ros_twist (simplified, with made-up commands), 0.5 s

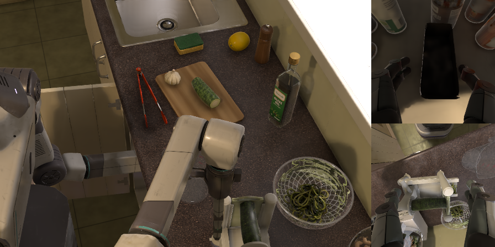R 564 -36 1103, 0 0 -100, 0 100 0, 126, tips 0 -75 146, 12 74 147, -12 74 147. L 597 362 525, 68 6 -73, 8 -100 0, 97, tips 0 60 145, 12 -53 147, -12 -53 147. Camera 458 -694 2190, 3 64 -77, 100 -1 3

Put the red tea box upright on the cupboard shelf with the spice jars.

right_twist: {linear: {x: 0.000, y: 0.000, z: 0.000}, angular: {x: 0.00, y: 0.00, z: 0.00}}
right_gripper: {position: 0.126}
right_thumb: {thumb_x: 0.000, thumb_y: 0.000, thumb_z: 0.000}
right_index: {index_x: 0.000, index_y: 0.000, index_z: 0.000}
right_middle: {middle_x: 0.000, middle_y: 0.000, middle_z: 0.000}
left_twist: {linear: {x: -0.007, y: -0.016, z: 0.052}, angular: {x: 0.02, y: -0.11, z: -0.05}}
left_gripper: {position: 0.093}
left_thumb: {thumb_x: 0.000, thumb_y: -0.008, thumb_z: 0.000}
left_index: {index_x: 0.000, index_y: 0.000, index_z: 0.000}
left_middle: {middle_x: 0.000, middle_y: 0.000, middle_z: 0.000}
